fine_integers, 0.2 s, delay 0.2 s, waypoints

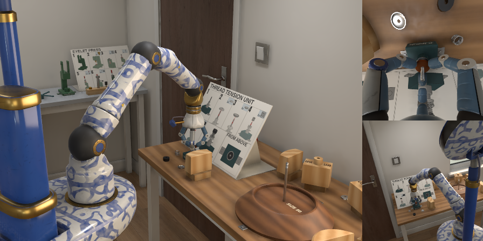R 600 0 57, 0 0 -100, 86 50 0, 24, tips 0 -21 133, 18 10 133, -17 10 133. Base. Camera -723 -926 719, 76 57 -32, 60 -80 0
59965,-6,5717,15638,27229,8,2419,0,-2077,13271,1752,1005,13327,-1679,958,13339,0,0,0

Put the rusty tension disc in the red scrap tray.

59956,-10,5691,15701,27209,-42,884,0,-1743,13104,1245,700,12947,-1174,654,12961,18,0,0
